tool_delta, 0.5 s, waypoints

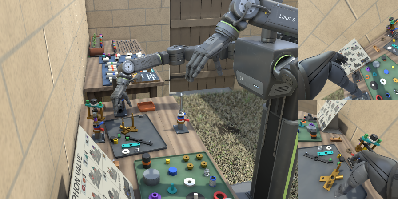R -138 561 1161, 23 95 -19, -65 0 -76, 61, tips 12 -11 103, 12 89 104, 5 37 62, -8 34 55, -18 33 49. L 150 253 736, 0 100 0, 96 0 29, 81, tips 13 10 103, 18 -89 104, 3 -90 105, -11 -90 102, -24 -88 86. Base. Camera 1522, -1 40 91, 100 3 0

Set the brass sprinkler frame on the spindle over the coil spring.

R508502539498499500500t500500500i500500500m500500500l500500499 L500500500500500500500 B500500500
